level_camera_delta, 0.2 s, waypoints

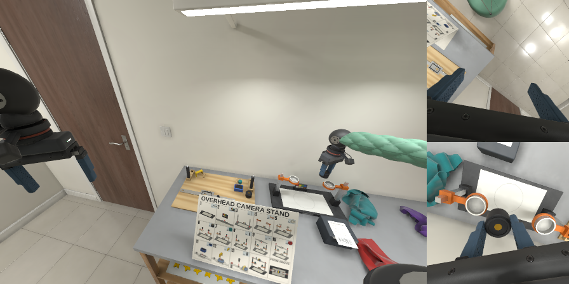R 612 531 590, 4 100 -2, -96 3 -29, 41. L -372 259 256, 0 100 0, -96 0 -29, 110. Base. Camera 798, 0 50 87, 100 0 0

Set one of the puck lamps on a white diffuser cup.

R536511500500500499490 L500500500500500500500 B500500500
